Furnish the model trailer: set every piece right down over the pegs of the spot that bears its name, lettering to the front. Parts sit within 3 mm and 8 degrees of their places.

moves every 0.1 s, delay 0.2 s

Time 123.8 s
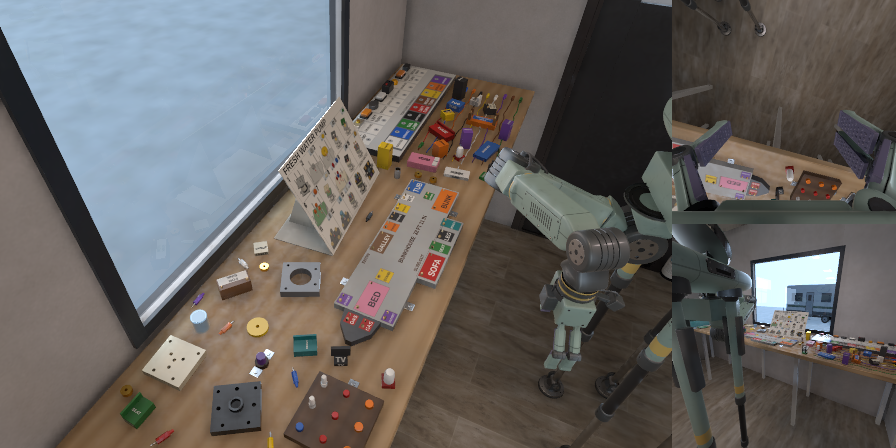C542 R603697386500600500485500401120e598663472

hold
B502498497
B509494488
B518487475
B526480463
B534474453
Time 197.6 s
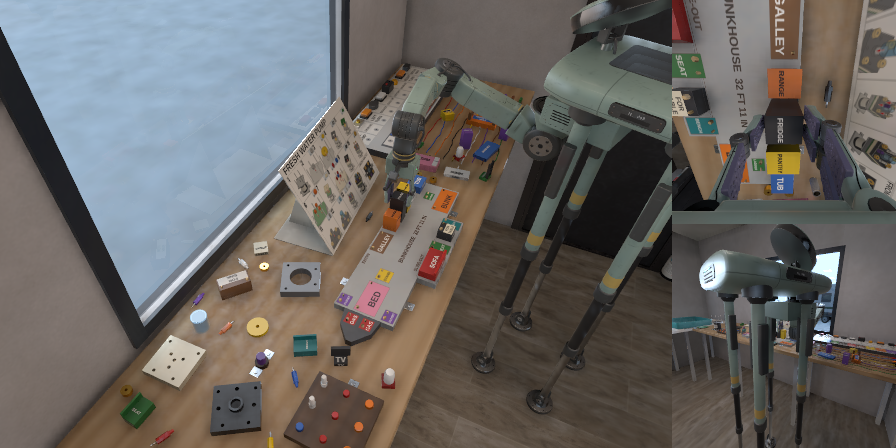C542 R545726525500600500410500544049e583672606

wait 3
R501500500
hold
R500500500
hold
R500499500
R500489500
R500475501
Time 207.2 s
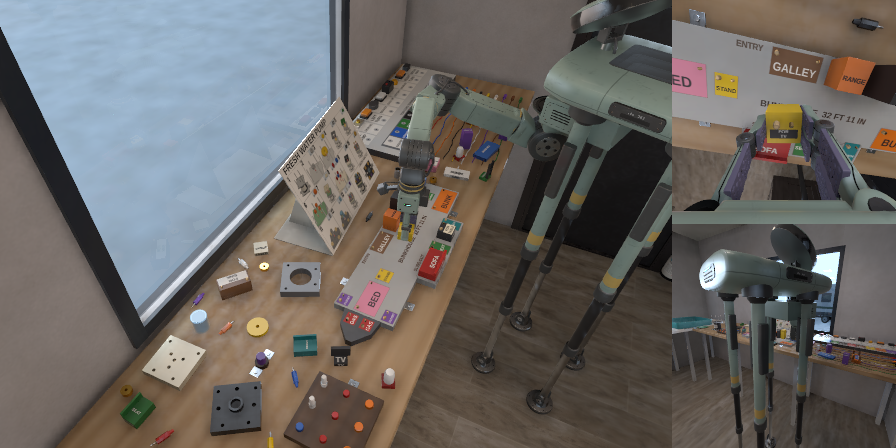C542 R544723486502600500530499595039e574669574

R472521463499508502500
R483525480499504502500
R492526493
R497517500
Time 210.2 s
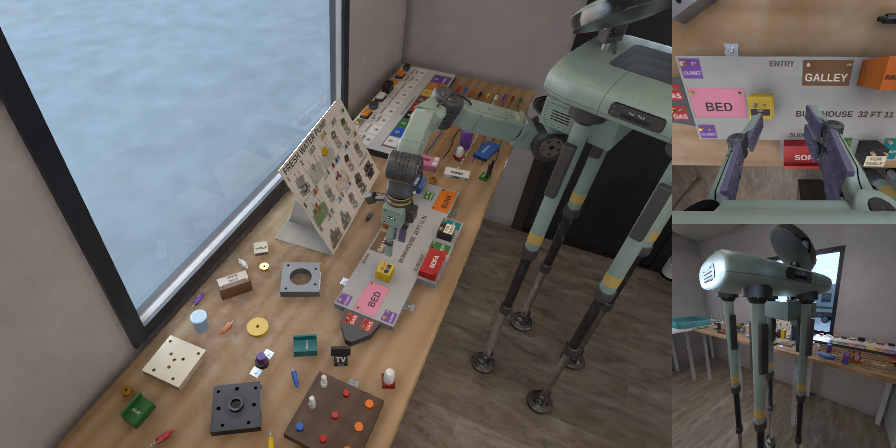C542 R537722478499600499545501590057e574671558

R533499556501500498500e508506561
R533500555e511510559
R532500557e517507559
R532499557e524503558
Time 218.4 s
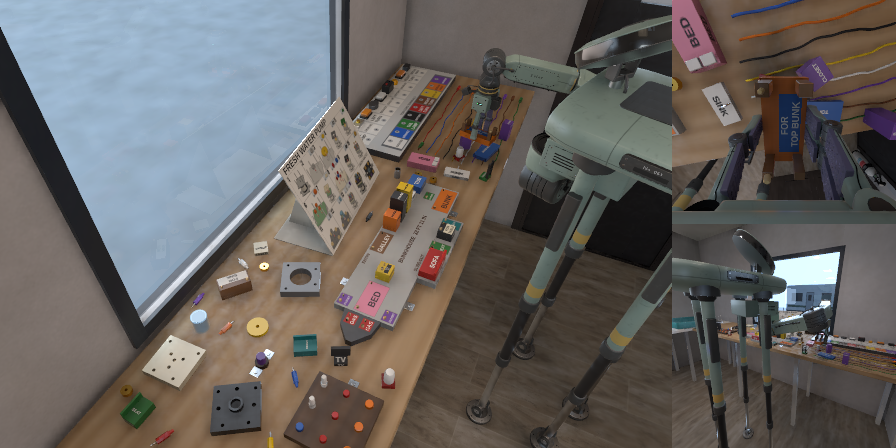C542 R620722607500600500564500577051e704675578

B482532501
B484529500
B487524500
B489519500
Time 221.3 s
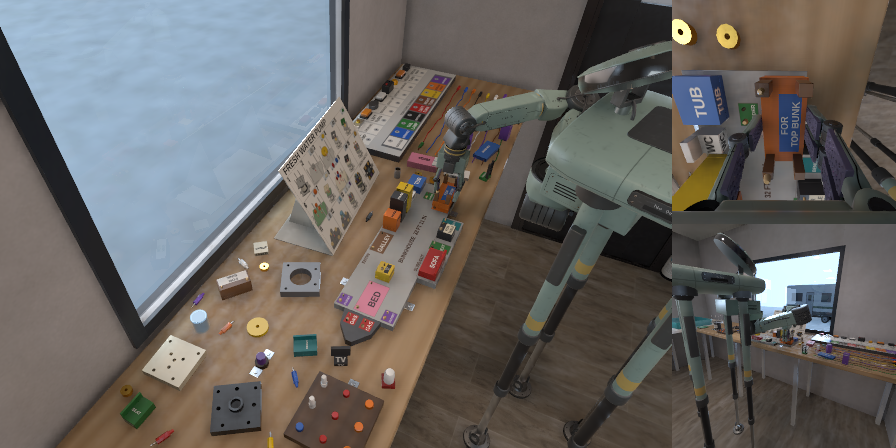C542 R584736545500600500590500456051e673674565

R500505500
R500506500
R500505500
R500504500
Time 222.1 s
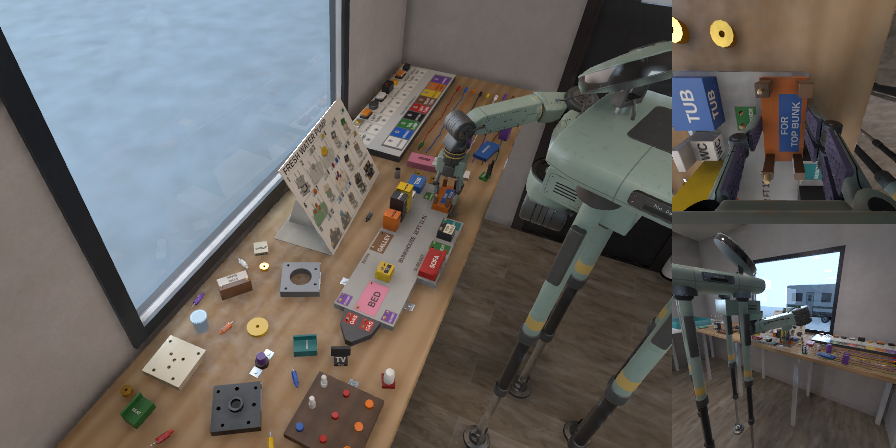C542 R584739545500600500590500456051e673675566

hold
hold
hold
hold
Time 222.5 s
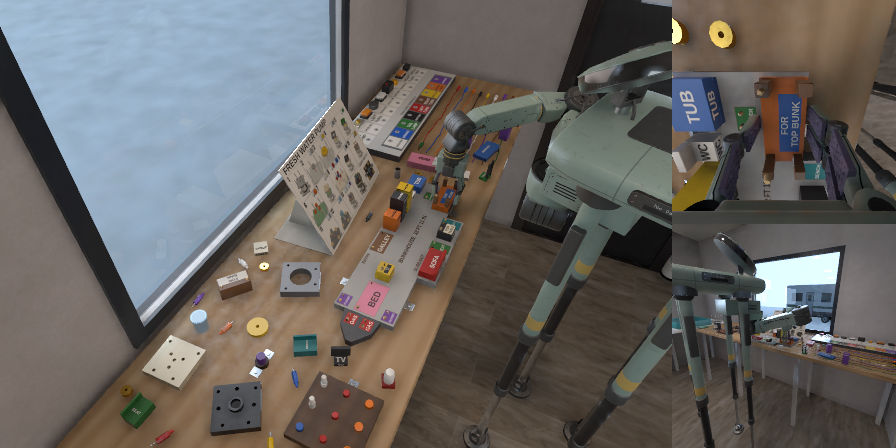C542 R584739545500600500589500455059e673675565

R500487500
R500473502500500500482
R504460511501502500500
R509455522500505500500
R515462536500511500500
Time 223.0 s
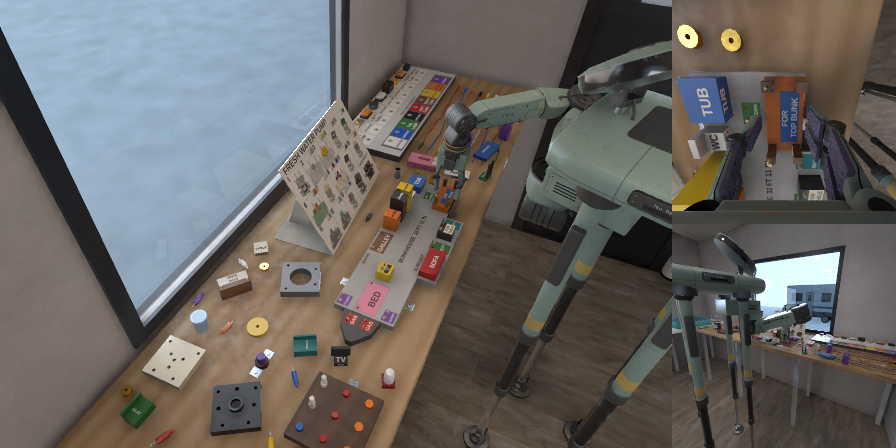C542 R585731546500600500589500455053e673673564

R520474549500516499500e518498488
R523485556500521499500
R524492560500525500500
R525496561500527500500
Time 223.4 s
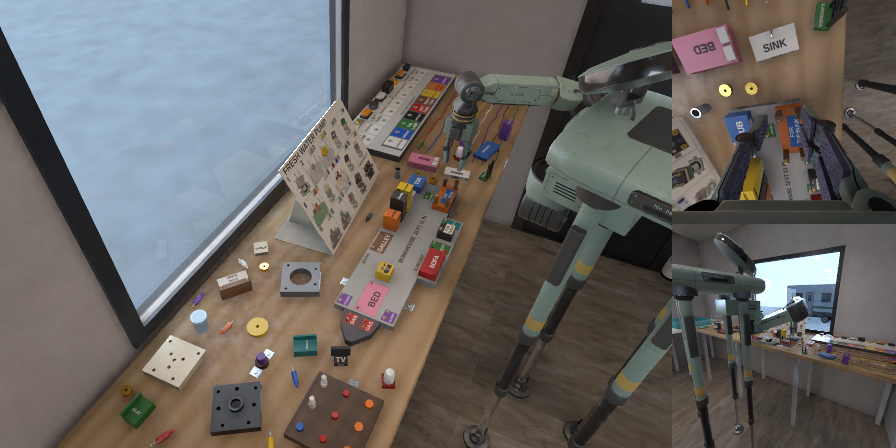C542 R591716563500600500579500439041e680668559

R526499561501529499500
R525501561501529499500
R525501561501529499500e498501502
R525502560501526500500
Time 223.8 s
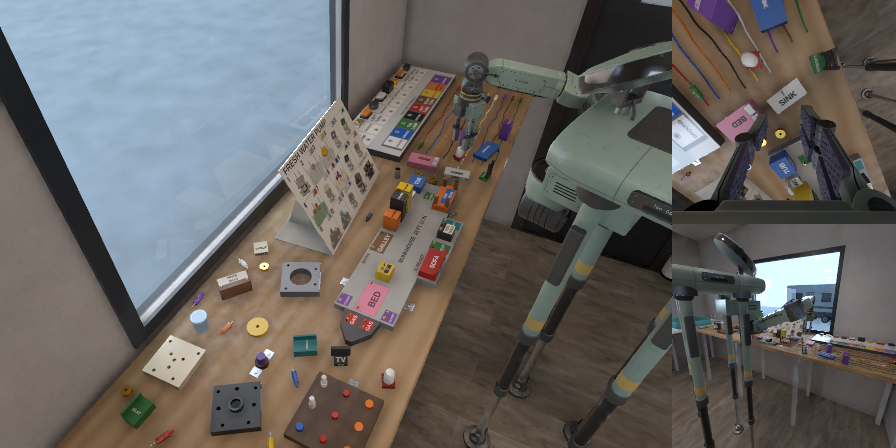C542 R602715589500600499549499413041e684668555

R526504561501525499500
R524509557501521499500
R520514550502516500500
R513518534502510500500
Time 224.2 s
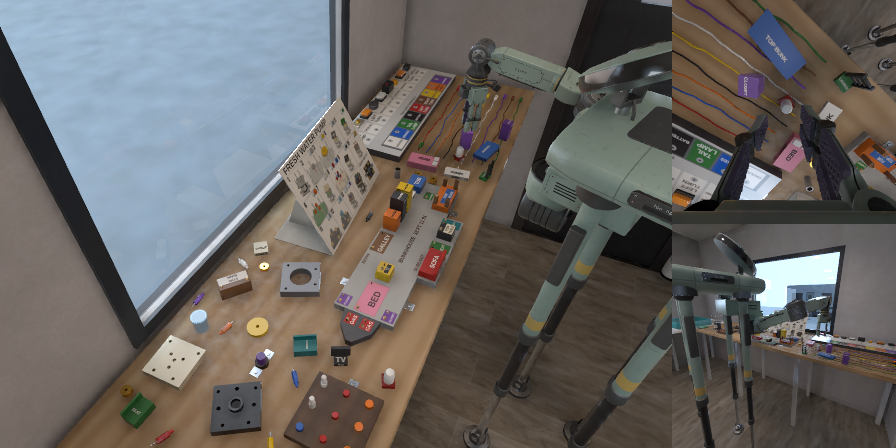C542 R612716614500600499513499401041e682668558

R508520518
R503514506
R501506502
hold
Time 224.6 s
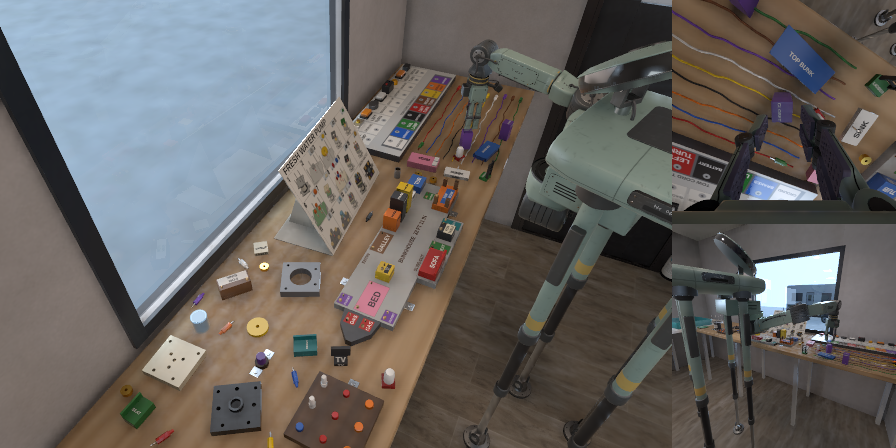C542 R617723626500600499501499400041e678672561

hold
R500512501500501500500
R500524501
R500528500500501500500
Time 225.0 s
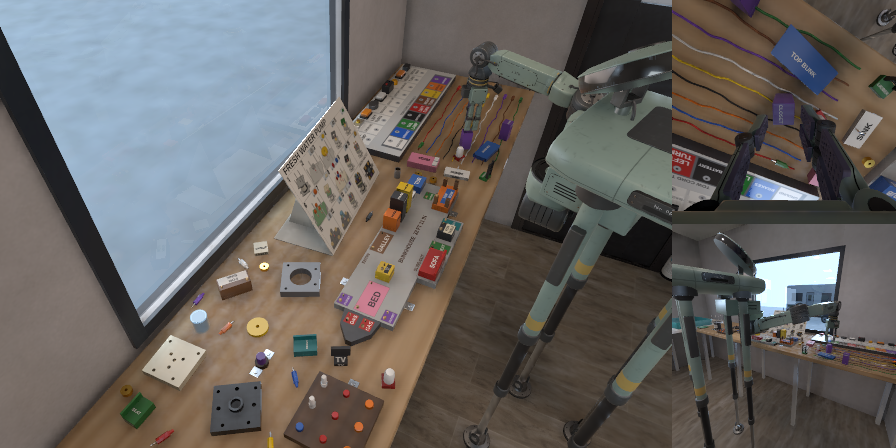C542 R617724627500600500501500400041e679673561

R500522500
R500512500
R500505500
hold
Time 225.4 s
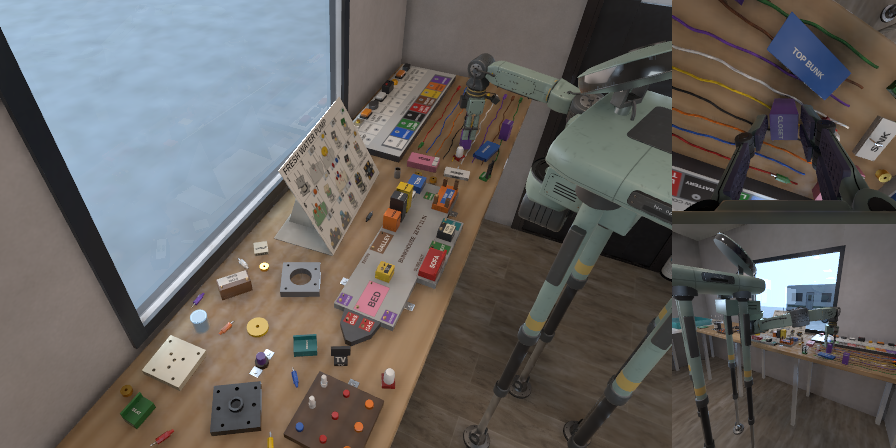C542 R617734627500600500500500400041e680677562

R500499500500500500482
hold
hold
hold
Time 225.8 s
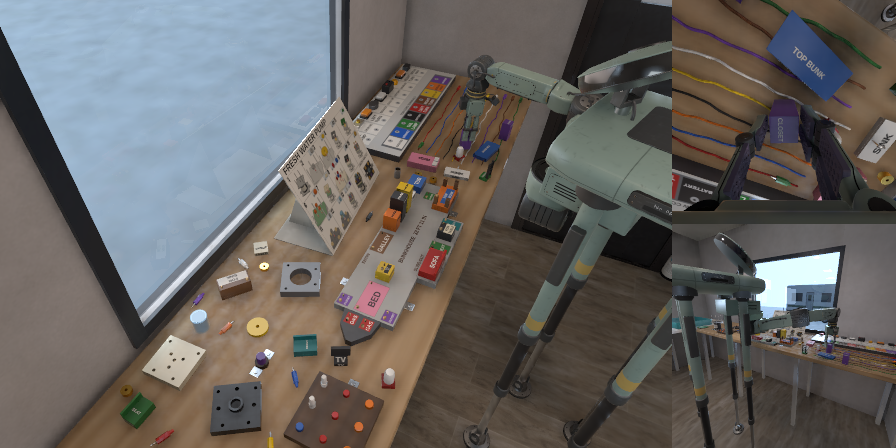C542 R617735627500600500500500400038e680678562

hold
hold
hold
R500500500500500500490
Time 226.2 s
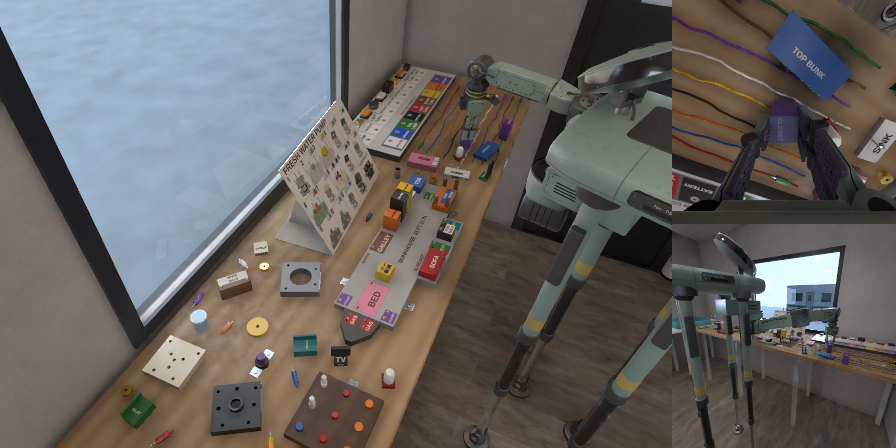C542 R617735627500600500500500400031e680678562

hold
hold
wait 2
R500487500
R500472499
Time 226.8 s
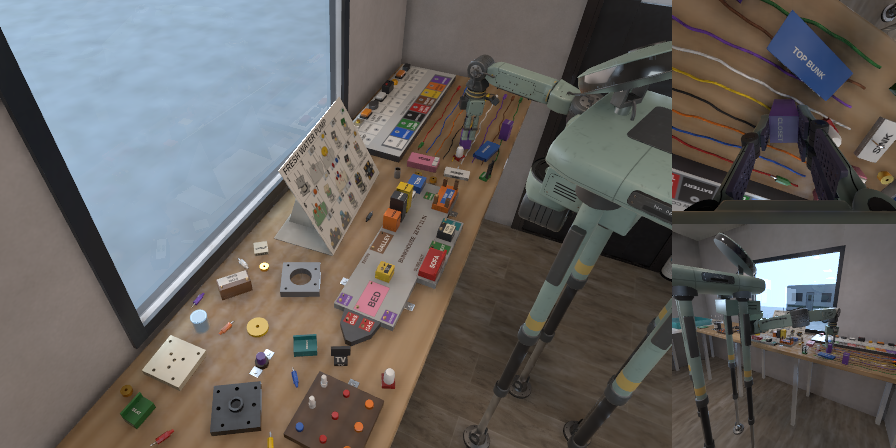C542 R617735627500600500500500400031e680678562

R499459497500499500500
R496457492500497500500e496483496
R488463476500491500500
R481474459500484499500
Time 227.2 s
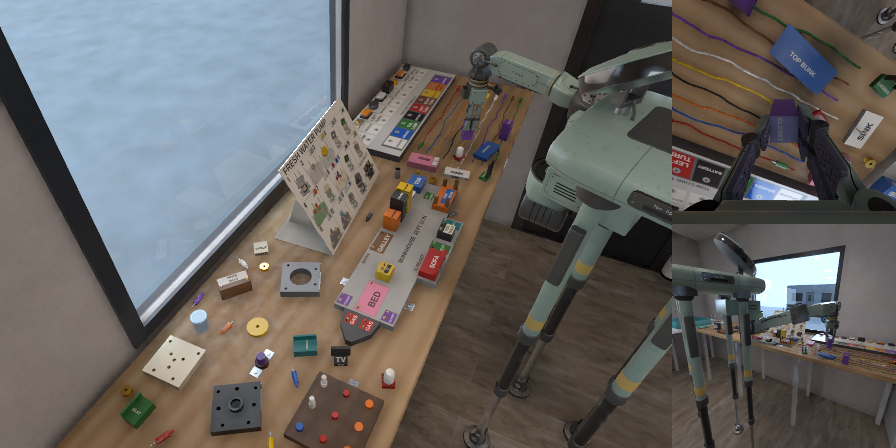C542 R616722626500600500501500400031e679673561

R477485448500478499500
R474492443499473500500
R474498442498470500500
R473501441498467500500e503506501
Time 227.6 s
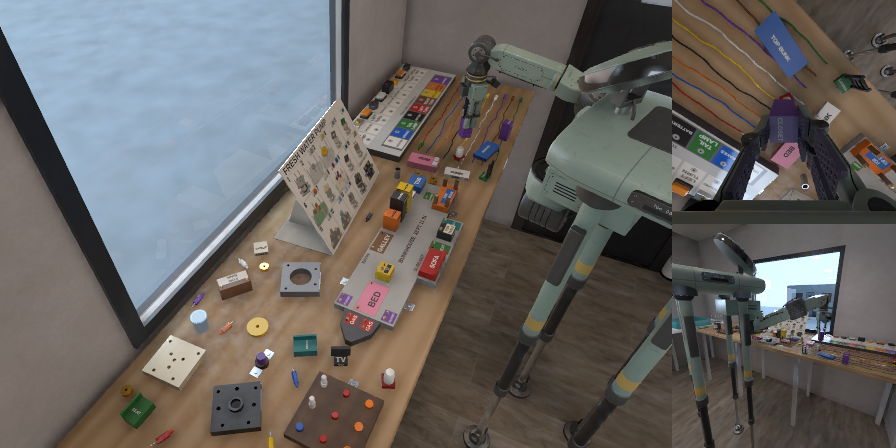C542 R608712608501600502527501404031e681666557

R473502440499465501500
R473501441499462500500
R473501441499460500500
R473502442498459500500
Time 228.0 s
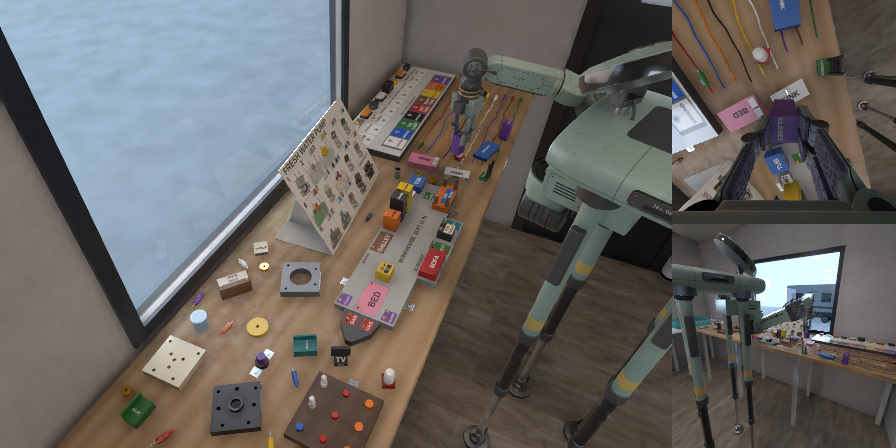C542 R597711582500600502570501429031e683667556

R473502441498458500500e477509518
R474501443499458500500e471509520
R474501444499457500500
R474502446499457500500
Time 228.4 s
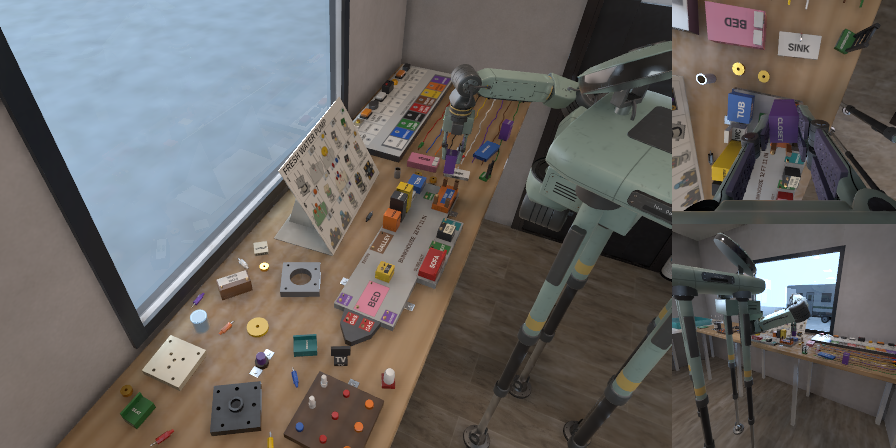C542 R586712557500600501598500482031e676669562

R475502445498457500500
R475501446498458500500
R474501445499457501500e440503513
R474501445499457501500e435503509
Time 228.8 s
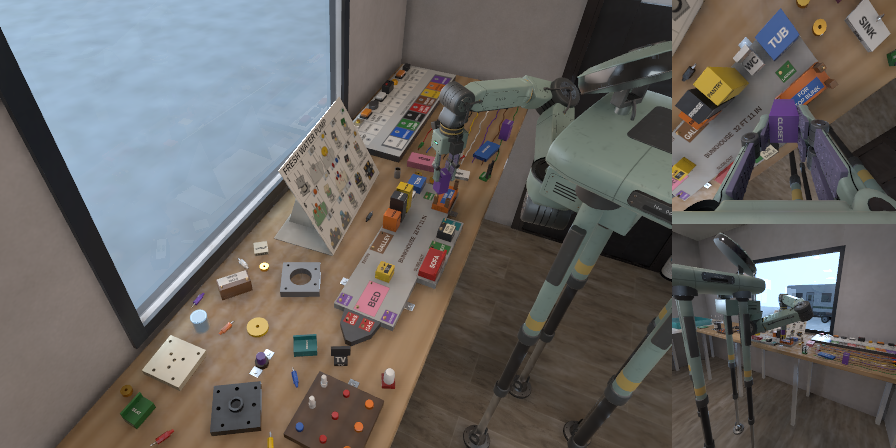C542 R576712533501600501590499544031e658670569

R475501445499457500500e431501503
R475501444499457500500
R473501443499457500500
R472501442499457500500
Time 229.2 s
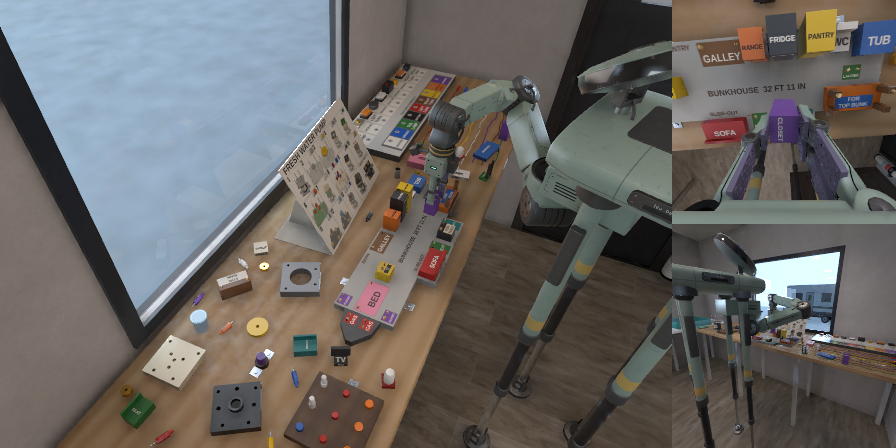C542 R565713509500600501545499589031e631670573

R473501442499459501500
R474501442499460501500e431504469
R473501441499461501500e433506462
R473502441499463500500
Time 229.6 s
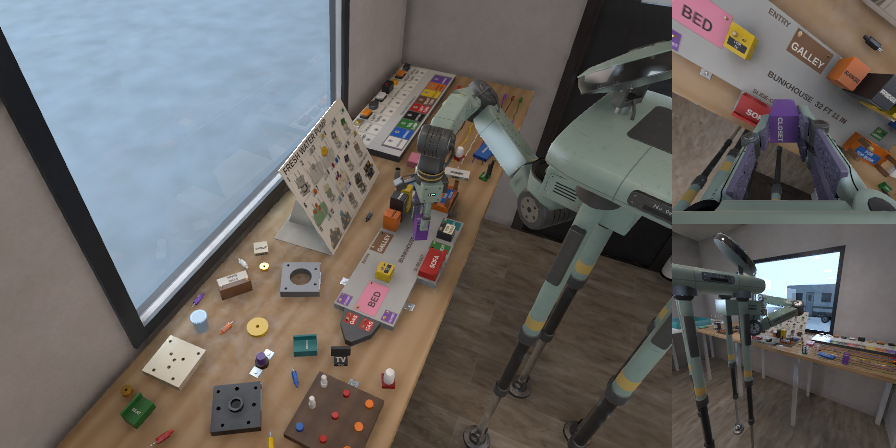C542 R554713484500600501483499599031e599669564

R473502441499465500500
R473502441499468501500
R473504442499471501500
R473508442499474501500
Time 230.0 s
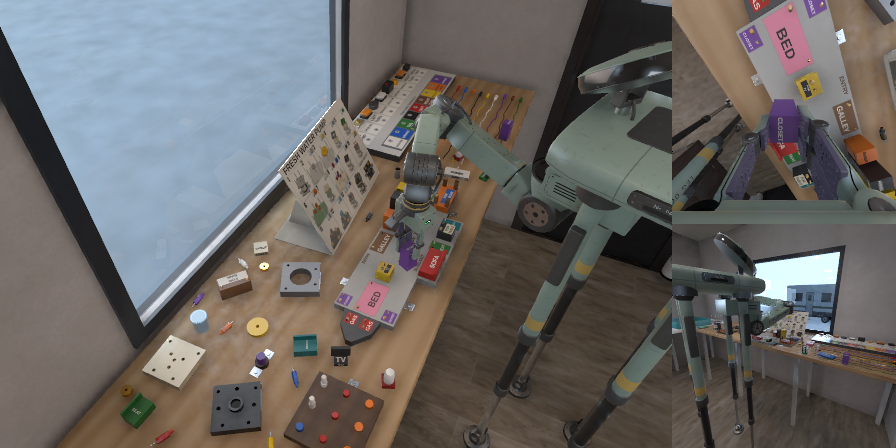C542 R543714459501600501435500576031e572670545

R476516451499480501500
R482522463499486501500
R489525479499493501500e487517483
R496525492
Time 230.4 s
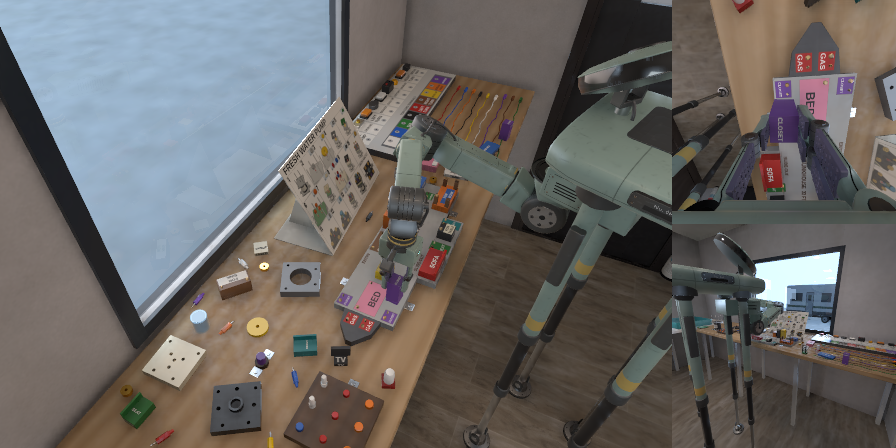C542 R533718436500600501412500548031e556673523

R499516500499500500500
hold
hold
hold
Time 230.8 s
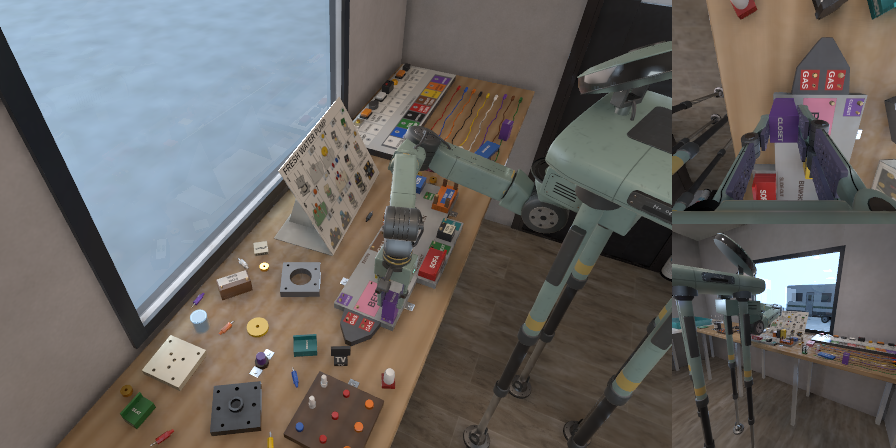C542 R531726432500600500410500544031e553678519

hold
R500501501
R499503501
R499505501
R500505500
R500505500
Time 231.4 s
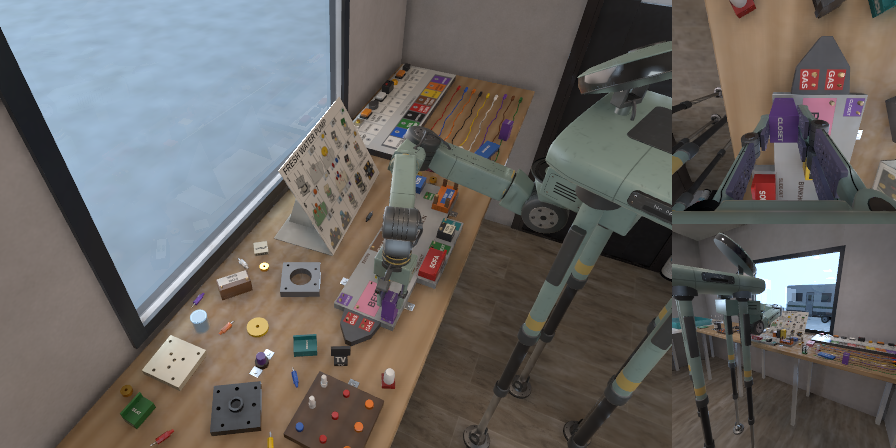C542 R531727433500600500411500545031e553679520

R500506500
hold
hold
hold
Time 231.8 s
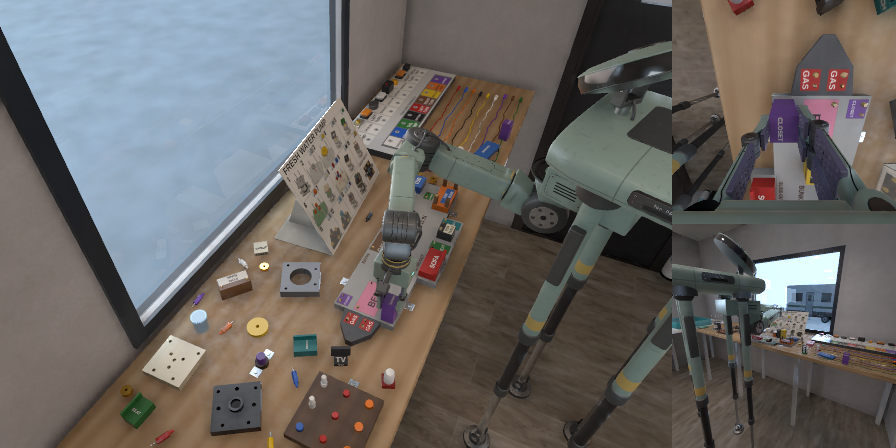C542 R531730433500600500411500545031e553680520

R500500500500500500510
R500500500500500500508
hold
hold
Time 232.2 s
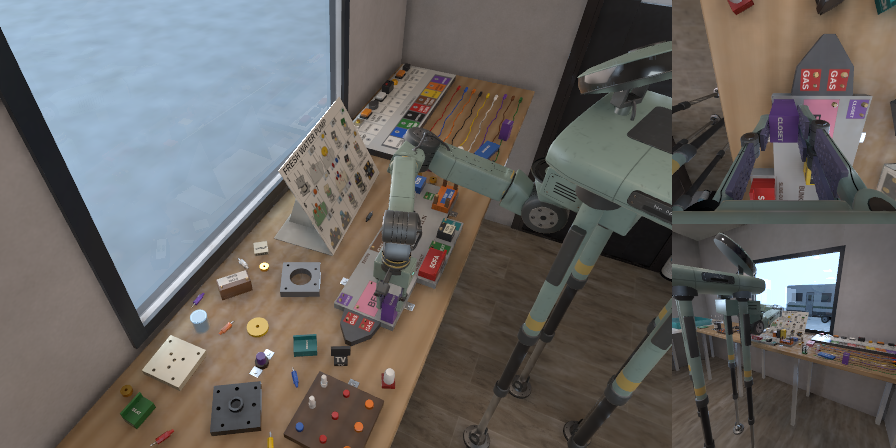C542 R531730433500600500411500545034e553680520

hold
hold
R500487500
R501473502
R506468509500502500500
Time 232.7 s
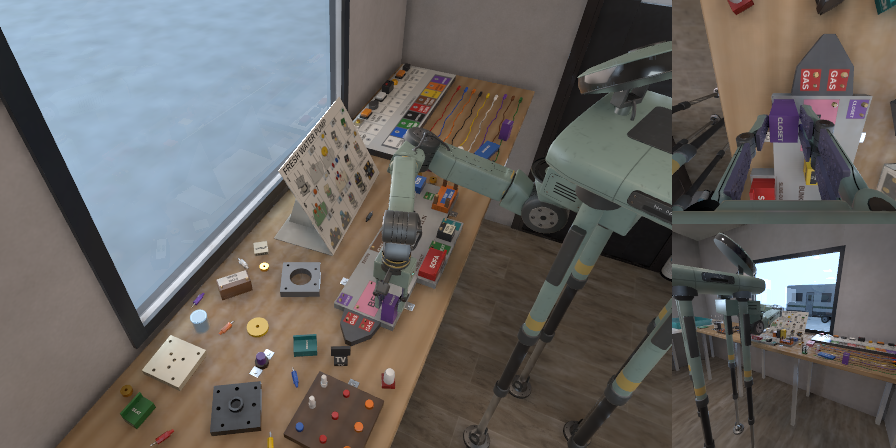C542 R531729433500600500411500545039e553680520

R512470519500504500506
R522478533500507500500
R531486546500511500500
R535494552500514499500e533499550
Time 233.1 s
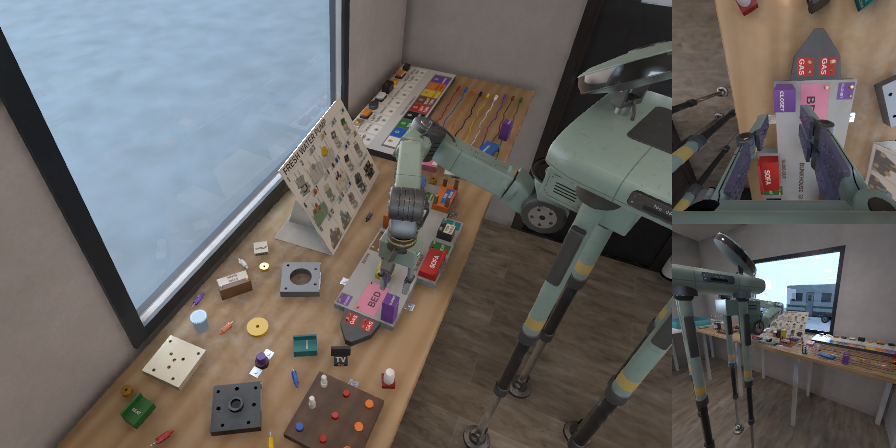C542 R535716438500600499412500548041e556674523

R536498554501516499500e537503550
R536500555501518499500
R537501556500520499500
R536501555500521499500
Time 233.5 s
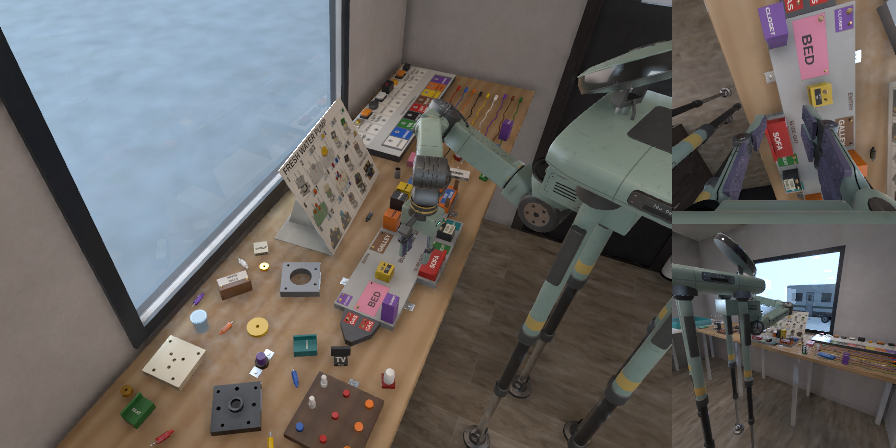C542 R550713461499600500425500566045e570673544

R536501555501521499500e571494540
R536501554501522499500e578495535
R537500555500523499500
R537501556500524499500
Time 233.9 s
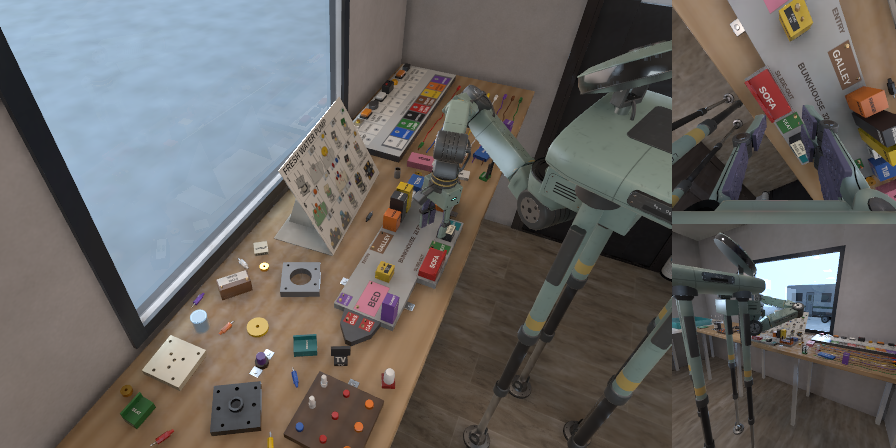C542 R565714485499600500448500586045e595673564

R536501555500524498500
R535500552500523498500
R535500553501523499500e582518498
R536501554501523499500e595499481
